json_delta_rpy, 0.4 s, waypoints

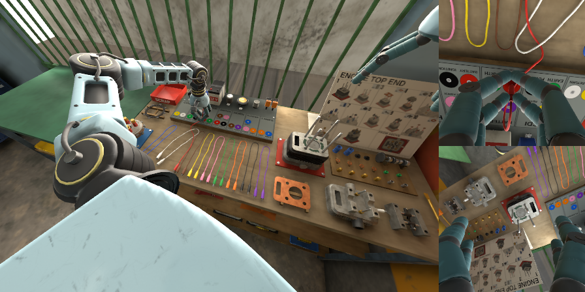R 548 -24 1228, 0 0 -100, 0 100 0, 112, tips 19 -66 131, 19 66 131, -19 66 131, -19 -66 131. L 458 494 885, 1 2 -100, -53 85 1, 0, tips 19 6 131, 19 -7 131, -19 -10 132, -19 9 131. Base. Head 43 54. Camera 108 52 1398, 43 40 -81, 68 -74 0

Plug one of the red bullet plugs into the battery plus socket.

{"right": {"position": {"x": 0.2, "y": -0.1, "z": -0.1}, "rotation": {"roll": 0.0, "pitch": -0.1, "yaw": 0.0}}, "left": {"position": {"x": 3.3, "y": -4.1, "z": 0.3}, "rotation": {"roll": -0.1, "pitch": 0.1, "yaw": 16.4}, "thumb": {"thumb_x": 0.0, "thumb_y": -2.2, "thumb_z": -0.9}, "index": {"index_x": 0.0, "index_y": 4.2, "index_z": -1.9}, "middle": {"middle_x": 0.0, "middle_y": 8.0, "middle_z": -2.9}, "ring": {"ring_x": 0.0, "ring_y": -5.8, "ring_z": -2.1}}, "base": {"forward": -0.1, "left": -0.1, "turn_left": 0.0}}
